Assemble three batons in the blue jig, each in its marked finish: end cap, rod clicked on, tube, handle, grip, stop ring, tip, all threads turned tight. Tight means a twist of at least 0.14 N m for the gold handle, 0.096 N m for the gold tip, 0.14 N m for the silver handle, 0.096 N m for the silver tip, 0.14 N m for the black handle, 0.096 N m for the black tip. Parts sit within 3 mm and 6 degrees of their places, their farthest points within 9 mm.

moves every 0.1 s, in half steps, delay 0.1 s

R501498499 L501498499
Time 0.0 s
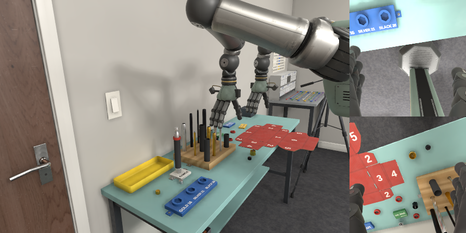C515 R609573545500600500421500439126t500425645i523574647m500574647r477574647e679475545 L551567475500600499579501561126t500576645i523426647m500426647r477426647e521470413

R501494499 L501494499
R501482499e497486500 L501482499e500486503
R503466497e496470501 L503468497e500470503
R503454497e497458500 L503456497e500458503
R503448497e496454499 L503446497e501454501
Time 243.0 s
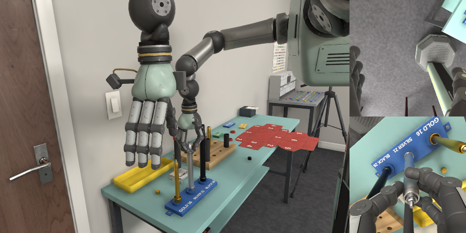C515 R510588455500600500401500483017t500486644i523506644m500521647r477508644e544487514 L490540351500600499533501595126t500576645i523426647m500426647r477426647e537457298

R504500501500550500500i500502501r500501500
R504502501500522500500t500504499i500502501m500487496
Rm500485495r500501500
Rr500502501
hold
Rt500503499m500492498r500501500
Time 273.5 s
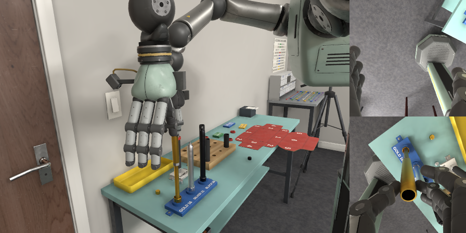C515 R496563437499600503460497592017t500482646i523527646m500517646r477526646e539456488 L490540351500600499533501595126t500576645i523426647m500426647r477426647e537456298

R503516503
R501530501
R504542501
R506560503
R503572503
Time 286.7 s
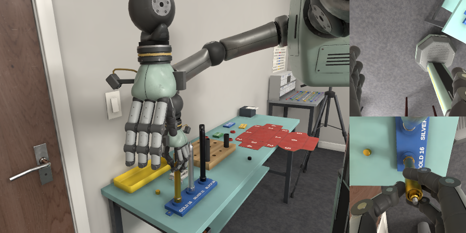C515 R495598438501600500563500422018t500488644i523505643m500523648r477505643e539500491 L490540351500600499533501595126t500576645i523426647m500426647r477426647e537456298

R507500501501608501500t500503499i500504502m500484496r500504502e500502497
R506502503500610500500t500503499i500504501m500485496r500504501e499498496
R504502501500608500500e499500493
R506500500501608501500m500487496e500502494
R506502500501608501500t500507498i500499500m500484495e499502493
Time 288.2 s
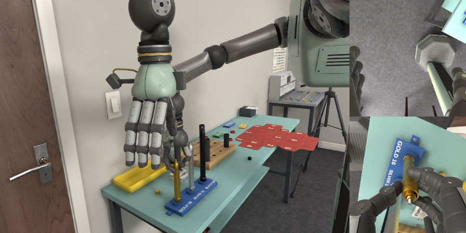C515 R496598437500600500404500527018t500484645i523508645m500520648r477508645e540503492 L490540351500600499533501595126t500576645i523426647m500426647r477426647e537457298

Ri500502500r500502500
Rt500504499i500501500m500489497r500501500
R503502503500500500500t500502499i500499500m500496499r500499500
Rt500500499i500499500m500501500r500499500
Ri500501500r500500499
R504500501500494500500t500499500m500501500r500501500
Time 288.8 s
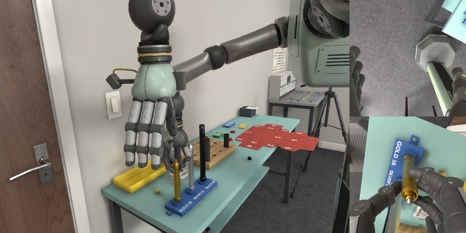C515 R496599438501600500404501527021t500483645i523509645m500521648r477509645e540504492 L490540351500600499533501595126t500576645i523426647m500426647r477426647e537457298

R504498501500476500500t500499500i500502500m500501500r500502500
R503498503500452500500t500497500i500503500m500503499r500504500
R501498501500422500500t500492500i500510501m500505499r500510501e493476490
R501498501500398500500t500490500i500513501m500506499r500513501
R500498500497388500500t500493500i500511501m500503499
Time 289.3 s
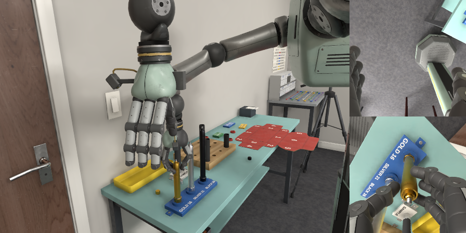C515 R496599438500600501404500471032t500476645i523517646m500526647r477518646e539499491 L490540351500600499533501595126t500576645i523426647m500426647r477426647e537456298

R501498499499384499500t500497500m500499500r500507501e491468486
R501496501499382499500
R503496503499384499500i500502500m500498500e493464487
R504498501500384500500
R503498500500384500500
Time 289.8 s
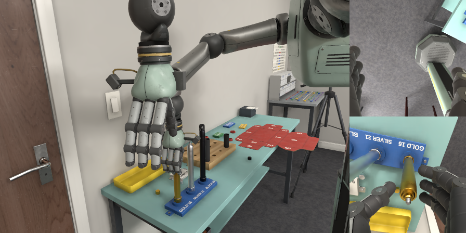C515 R496599438500600500482501402034t500473645i523524646m500525647r477524646e537490488 L490540351500600499533501595126t500576645i523426647m500426647r477426647e537457298

R503498500499384499500e497464480
R503498503499384499500
R503498503499386499500
R504498501499388499500e497482483
R504498501497390500500e499492493
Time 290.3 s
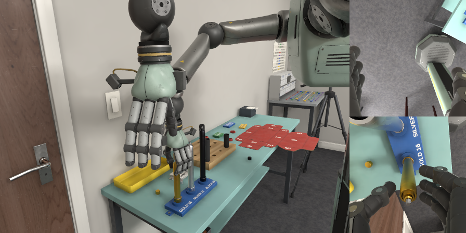C515 R496599438501600500579500439034t500473645i523525646m500525647r477524646e536481484 L490540351500600499533501595126t500576645i523426647m500426647r477426647e537457298

R504498501497390500500e500498497
R503498503499388501500e499504499
R503500503500390500500e500506494
R503498503500392500500e499500493
R503498500500388500500e501500493
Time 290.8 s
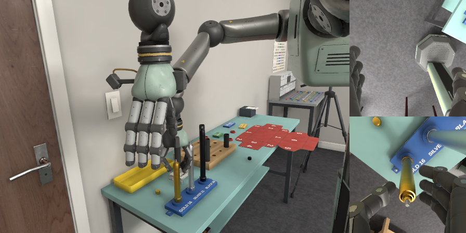C515 R496599438500600500593500537034t500473645i523525646m500525647r477524646e536481484 L490540351500600499533501595126t500576645i523426647m500426647r477426647e537457298

R503498500499388499500e500504494
R501498501499388499500e500504494
R503498503499388499500e501502496
R503496503499388501500e500500500
R503498503499400501500e499506501
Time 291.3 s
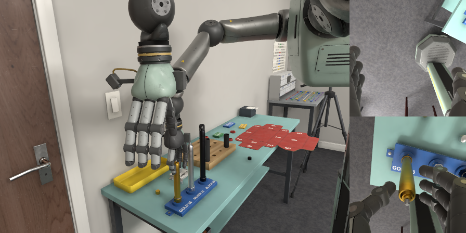C515 R496599438500600500514500599034t500473645i523525646m500525647r477524646e536481484 L490540351500600499533501595126t500576645i523426647m500426647r477426647e537456298

R503498503500424500500e501516504
R503498500500452500500
R503498500500476500500e501510499
hold
R504500501
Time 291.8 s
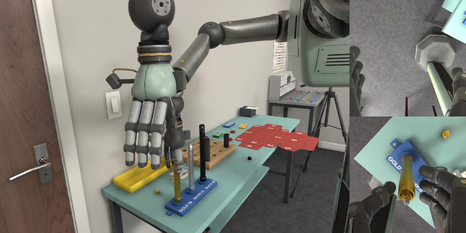C515 R496599438500600500473500596034t500473645i523525646m500525647r477524646e536483485 L490540351500600499533501595126t500576645i523426647m500426647r477426647e537457298

hold
Rt500503500i500498500m500497500r500497500
R504498499500502500500t500506500i500494500m500493500r500494500
Rt500510500i500491500m500490500r500491500
R504498499t500505500i500491500m500495500r500495500
R503498500500508500500t500505500i500496500m500495500r500495500
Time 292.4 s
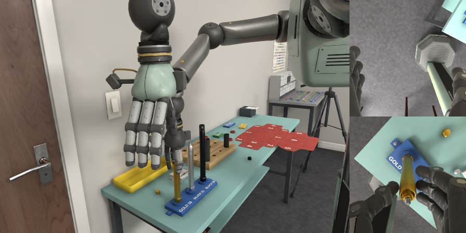C515 R496599437500600500474500597021t500480645i523517646m500518647r477517647e536483485 L490540351500600499533501595126t500576645i523426647m500426647r477426647e537457298

R503498500500530500500t500504499m500496499r500498500
R501498501500558500500t500518492i500493497m500489496r500491497
R501498501500588500500t500530484i500486494m500481492r500485493
R503500503501608501500t500533480i500484493m500477490r500484492
R501498504501618501500t500528483i500490495m500474489r500490495
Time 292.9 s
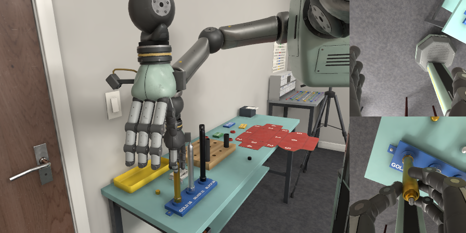C515 R496599437501600501537499593017t500489642i523504641m500523648r477503641e537489487 L490540351500600499533501595126t500576645i523426647m500426647r477426647e537457298

R501498501500618503500t500523487i500495498m500468487
R501498501500614503500t500518490i500499500m500466487r500499501
R500498503501618501500t500516492i500501502m500467488r500501502
R503498503501618501500t500515493m500469489
R503498503500616503500t500513494i500502502m500473492r500502502
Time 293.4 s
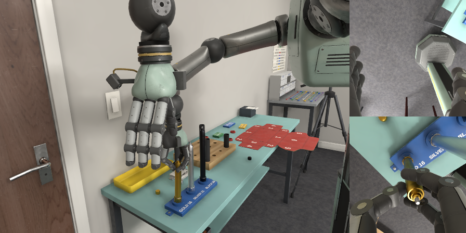C515 R496599438501600501600499509017t500490642i523501641m500525648r477500641e539498490 L490540351500600499533501595126t500576645i523426647m500426647r477426647e537457298

R503500503500616503500t500511496i500503502m500476493r500503502
R504500504501616501500t500508497i500504502m500478493r500504502e507522499
R504500504501614501500t500505498i500505502m500480494r500505502e503508497
R504500504501612501500t500502499i500506502m500483495r500506502e500502497
R506500503501612501500t500501500i500506502m500484496r500506502e501502499
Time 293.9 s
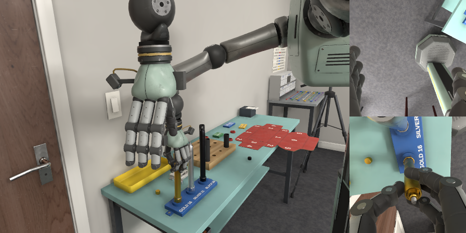C515 R496598438501600500555500417018t500487644i523506644m500522648r477505643e540503491 L490540351500600499533501595126t500576645i523426647m500426647r477426647e537456298

R506500500501612501500t500501500e501498499
R506500500501612501500t500505498i500502500m500482494e501504496
R504502501500612500500t500508497i500499500r500499500e501506496
R506502503500612500500t500510496e500498497
R506500503501612501500t500513495i500497499m500482494r500497499e497498494
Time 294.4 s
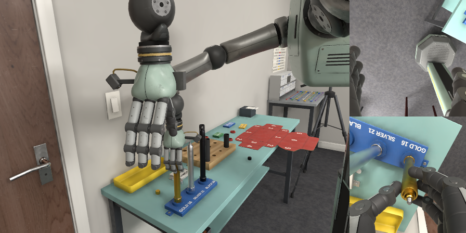C515 R496598438501600500446501416018t500484645i523509645m500520648r477508645e540503492 L490540351500600499533501595126t500576645i523426647m500426647r477426647e537456298

R506500500501610501500e499498496
R504500499501612501500t500512496e497496492
R504500499501614501500t500510496m500484494e501500496
R506500500500612500500t500509497i500501501m500484495r500501501e500502494
R504502501500590500500t500508498m500485495
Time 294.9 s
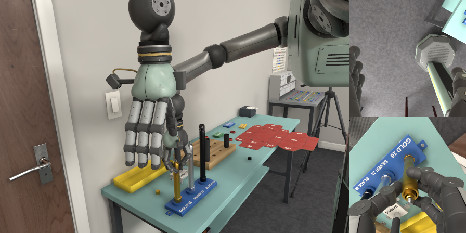C515 R497598438501600500400501496018t500485644i523507644m500520648r477507644e540503491 L490540351500600499533501595126t500576645i523426647m500426647r477426647e537456298

R501502501501564501500
R503500500501536501500t500507498i500501500r500501500
R504500501500512500500t500505498i500502500m500486495r500502500
Rt500504499i500503501m500488496r500503501
Rt500503499
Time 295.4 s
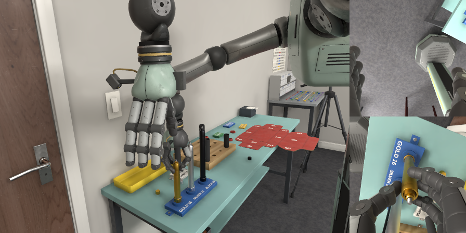C515 R497599437501600500404501527019t500484645i523510645m500520648r477510645e541504491 L490540351500600499533501595126t500576645i523426647m500426647r477426647e537456298

Ri500501500m500490497r500501500
R503502503500500500500t500502500i500499500m500496499r500499500
Rt500501500i500499499m500501500r500499499
Rt500499500
R504500501500496500500i500501500m500501500r500501500
R503498503500480500500t500499500i500502500m500501500r500502500
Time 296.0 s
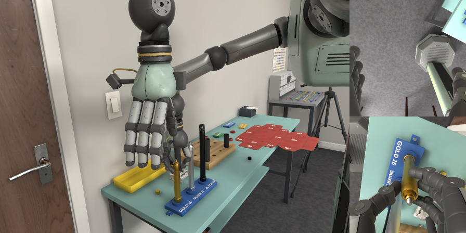C515 R497599438501600500404501526022t500482646i523510645m500522648r477509645e541505491 L490540351500600499533501595126t500576645i523426647m500426647r477426647e537456298

R503498503499458501500t500497499i500504500m500502499r500504500e494484500
R501498504499428501500t500494500i500508501m500505500r500509501
R499496507500404500500t500492499i500511501m500506499r500512501
R497496506499394499500i500510501m500503499r500511501
R494498506499390499500t500496500i500507501m500500499r500507501e491466489
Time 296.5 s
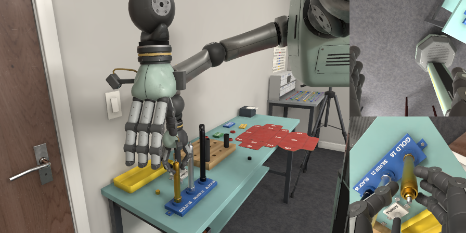C515 R496599439501600500410501457034t500475645i523521646m500527647r477521646e539499491 L490540351500600499533501595126t500576645i523426647m500426647r477426647e537456298

R493498501499390499500m500498500
R494498497500390500500m500498500
R499498496499392501500
R501498493497392500500e493468479
R503498494499390499500
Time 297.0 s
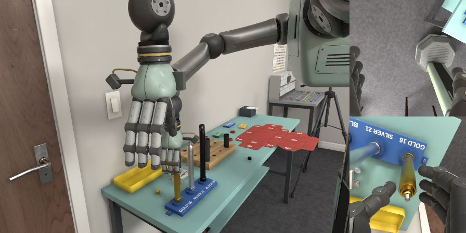C515 R494599437500600500502500400033t500474645i523524646m500525647r477524646e537490487 L490540351500600499533501595126t500576645i523426647m500426647r477426647e537456298

R506496494500390500500
R507498496500388500500
R507498496499390499500e498486484
R508498497499390499500e500500494
R510498499499390499500e501506499
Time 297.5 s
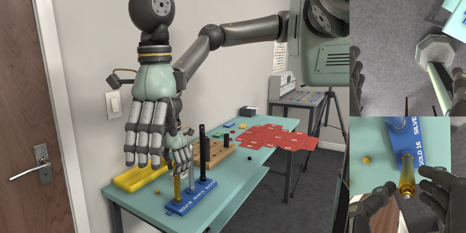C515 R495599436501600500588499452033t500474645i523524646m500525647r477524646e536485484 L490540351500600499533501595126t500576645i523426647m500426647r477426647e537457298

R508498500500390500500e501506499
R510498501499392501500e500498500
R510498501499392499500e500498497
R511498503499388499500e499500499
R511500503499390499500e501500501
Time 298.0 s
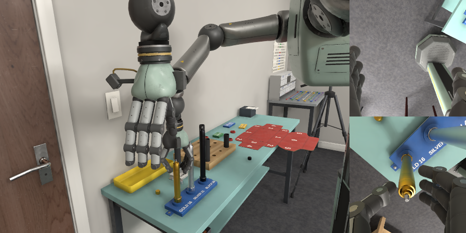C515 R497599436501600500591499541033t500474645i523524646m500525647r477524646e536484485 L490540351500600499533501595126t500576645i523426647m500426647r477426647e537457298

R507498507499390501500e499494501
R507498507499390501500e500494503
R506498508499390499500e501498501
R504498510499390499500e501502504
R503498508500392500500e500502500
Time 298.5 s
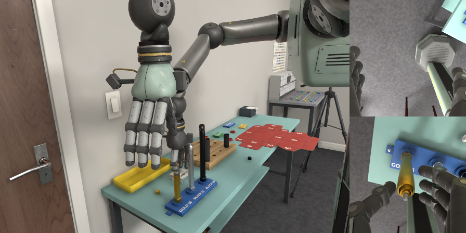C515 R498599438501600500511500599033t500474645i523524646m500525647r477524646e536483486 L490540351500600499533501595126t500576645i523426647m500426647r477426647e537456298

R503498508500390500500e497498494
R500498508500392500500
R500498506499412499500
R501498504499438499500
R500498503499468501500
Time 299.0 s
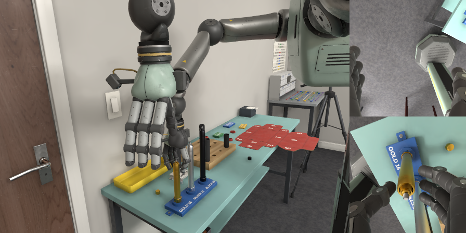C515 R498599439501600500431501572033t500474645i523524646m500525647r477524646e536479484 L490540351500600499533501595126t500576645i523426647m500426647r477426647e537456298

hold
hold
R504498501500500500500
Rt500502500i500499500m500498500r500499500
R503496500t500505500i500496500m500495500r500495500
R504496499500502500500t500505500m500495500
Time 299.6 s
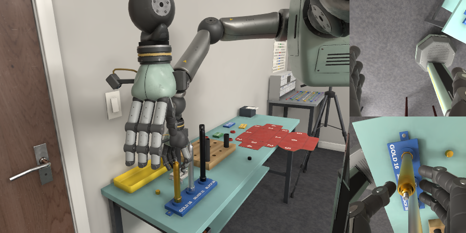C515 R498599439500600500428500569032t500474645i523523646m500524647r477523646e536478484 L490540351500600499533501595126t500576645i523426647m500426647r477426647e537456298

Rt500505500i500496500m500495500r500495500
R503498500500500500500t500505500i500496500m500494500r500495500
Rt500505500i500496500m500495500r500495500
Rt500505500i500496500m500494500r500495500
Rt500505500i500496500m500499500r500495500
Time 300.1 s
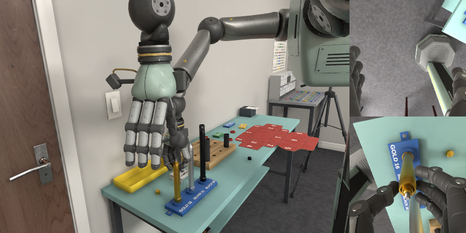C515 R498599439501600500428500569018t500481645i523517646m500517647r477516646e536478484 L490540351500600499533501595126t500576645i523426647m500426647r477426647e537456298

R504498501500502500500t500500499i500496500r500495500
R506498500500518500500t500500499i500496500r500495500
R504500499500540500500i500496500r500495500
R504500499500570500500i500501500r500495500
R504498496501596501500i500501500r500495500
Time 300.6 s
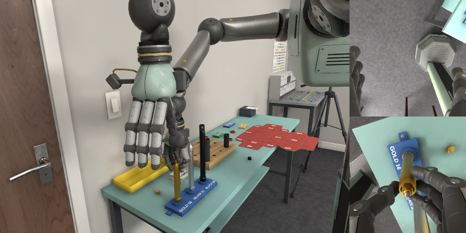C515 R498599439501600500444500583018t500482645i523512646m500517647r477509647e536481486 L490540351500600499533501595126t500576645i523426647m500426647r477426647e537456298

R504498493501606501500t500505498i500498499m500495498r500498499
R503498494501608501500t500518493i500490497m500488496r500493496
R500500494501610501500t500529485i500483494m500482493r500487493
R500500494501610501500t500530482i500482492m500481492r500486492
R499498496501608501500t500529483i500480491m500479491r500490495
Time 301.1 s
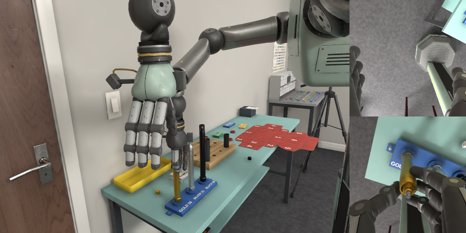C515 R498599436500600500541500591011t500487643i523512646m500516647r477498642e537491488 L490540351500600499533501595126t500576645i523426647m500426647r477426647e537456298

R497498497500608500500t500527484m500478491
R496498499499610501500r500499500
R494498500500610503500
R496498501501608501500
R496498501501608501500
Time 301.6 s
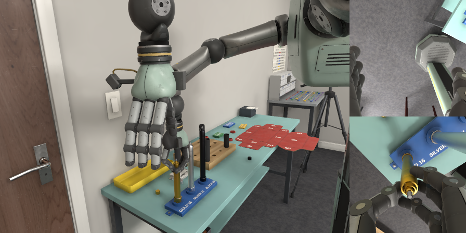C515 R496599436501600500599499512010t500488643i523512646m500516647r477491639e539499489 L490540351500600499533501595126t500576645i523426647m500426647r477426647e537456298

R496498501501608501500e504508496
R496498504500604503500e499500496
R497498506500586503500e497494497
R500498506500564500500
R501498507501550501500t500524487r500501501
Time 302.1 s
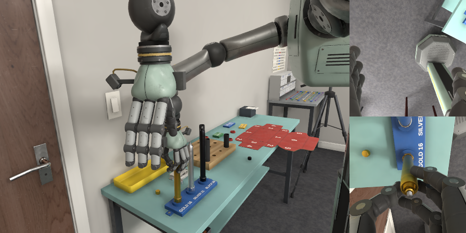C515 R494599436501600500570499429010t500488643i523512646m500516647r477491639e539500488 L490540351500600499533501595126t500576645i523426647m500426647r477426647e537456298

R501498504501546501500t500519490i500483492m500481492r500504502
R501498504501544501500t500517492i500484493m500483493r500505503e500496497
R503498506501546501500
R503498506501546501500r500502501e500500497
R503498506500546500500e500492500
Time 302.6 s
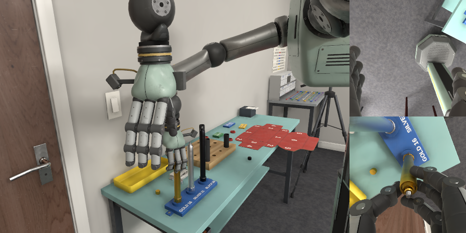C515 R494599437501600500529500404011t500487644i523512646m500516647r477496641e539501489 L490540351500600499533501595126t500576645i523426647m500426647r477426647e537456298

R503498506501546501500
R503498506501546501500
R504498504500546500500e501506499
R504498504501546501500e500492500
R504498504501546501500
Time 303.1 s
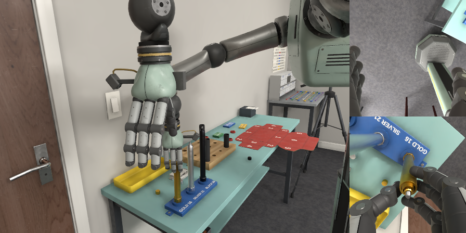C515 R494599438501600500490500401011t500487644i523512646m500516647r477496641e539501490 L490540351500600499533501595126t500576645i523426647m500426647r477426647e537457298

R506498506500546500500
R506498506500546500500t500522489i500483492m500482493r500498499e500496500
R506498506501544501500t500525487i500481491m500480492r500496498e497490497
R504498504501534501500t500527484i500480490m500478491r500495497
R506498503500524500500
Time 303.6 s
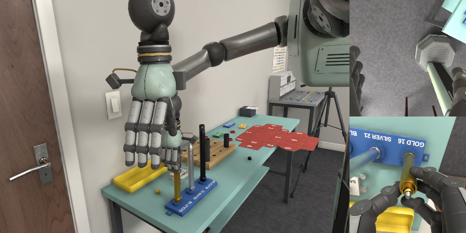C515 R494599439500600500451500413011t500487644i523511646m500516647r477494640e539500491 L490540351500600499533501595126t500576645i523426647m500426647r477426647e537456298

R504498501500518500500i500479490m500477490
R503498503500498500500
hold
hold
R504498501
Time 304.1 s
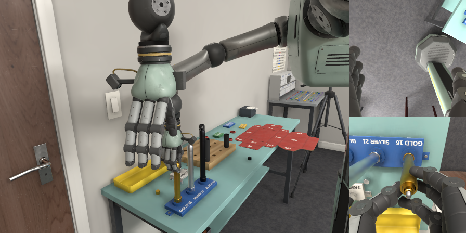C515 R495599439501600499446500416011t500487643i523512646m500516647r477491638e540501492 L490540351500600499533501595126t500576645i523426647m500426647r477426647e537456298

hold
Rt500521489i500482492m500482493
Rt500508496i500493497m500493497
Rt500499500i500501500m500500501
Rm500501500r500501500
Ri500501500r500502500
Rt500500499i500501500m500500499
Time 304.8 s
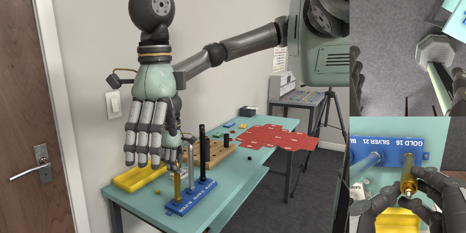C515 R495599439501600499446500416016t500485644i523514647m500519647r477492638e540501492 L490540351500600499533501595126t500576645i523426647m500426647r477426647e537456298

Rt500498500i500502500m500501500r500504501
Rt500493500i500507499m500505499r500512503
R503496500t500487501i500512500m500509499r500522506
R503486500t500485501i500516500m500513499r500528507e496484496
R503470500t500489501i500510500m500508500r500524505e493464501
R504442504t500495500i500504500m500502500e490438510
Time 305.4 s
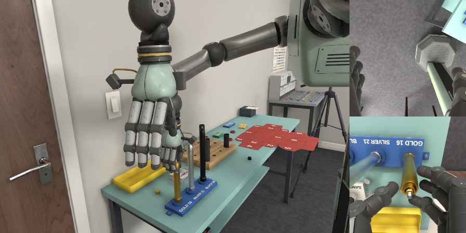C515 R495597439501600499446500416038t500473644i523527646m500529646r477516645e539497492 L490540351500600499533501595126t500576645i523426647m500426647r477426647e537456298

R507416513t500499500m500498500r500508501e489412517
R516406544e499392544
R529410579500500500500e513392578
R542432611e532422599
R549460630r500501500e546458613
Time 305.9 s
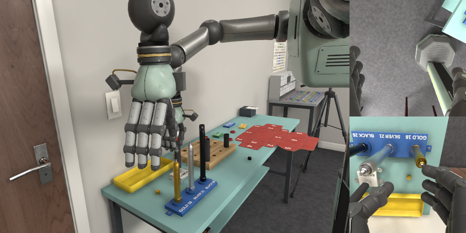C515 R500574454500600500446500416041t500470645i523529646m500529646r477527647e541472509 L490540351500600499533501595126t500576645i523426647m500426647r477426647e537456298

R550480637e556476611
R548486637
R549490635
R549490638
R550492637e584488583
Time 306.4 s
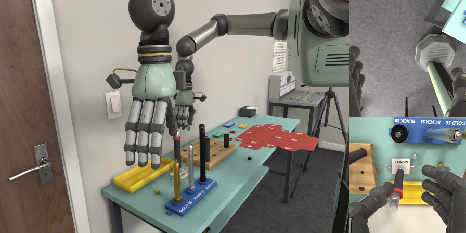C515 R511571488500600499446499416041t500470645i523528646m500529646r477528647e561467539 L490540351500600499533501595126t500576645i523426647m500426647r477426647e537457297

R552494638501500501500e588486573
R550500637
R549504638
R546510630
R543516624
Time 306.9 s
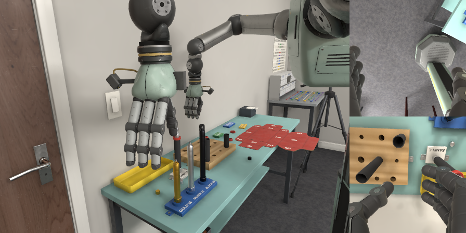C515 R524571526499600500446499416041t500470645i523528646m500529646r477528647e586467557 L490540351500600499533501595126t500576645i523426647m500426647r477426647e537457297

R536526597
R526534571
R516532544
R507524518
R506514506
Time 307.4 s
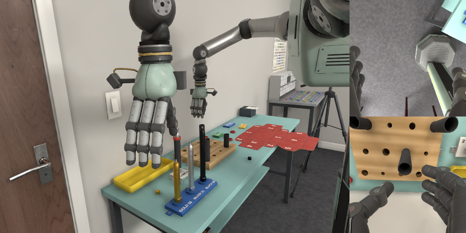C515 R530578547500600500446500416041t500470645i523528646m500528646r477528647e595471561 L490540352500600499533501595126t500576645i523426647m500426647r477426647e537457297

R503502500
hold
hold
hold
hold
R500500500
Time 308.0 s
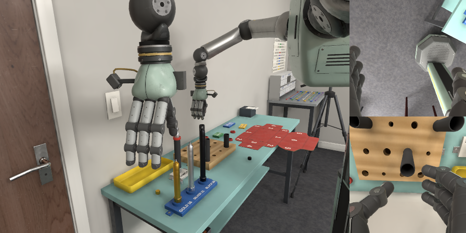C515 R531580547500600500446500416041t500470645i523528646m500528646r477528647e595472561 L490540351500600499533501595126t500576645i523426647m500426647r477426647e537457297

R499500499
R500498497
hold
hold
hold
R503506500
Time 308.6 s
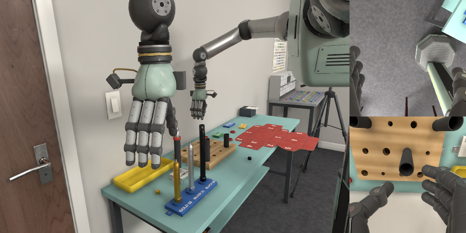C515 R530580547500600500446500416041t500470645i523528646m500528646r477528647e594472561 L490540351500600499533501595126t500576645i523426647m500426647r477426647e537457297

R503514500
R503526500
R501536501
R501542501
R501546501
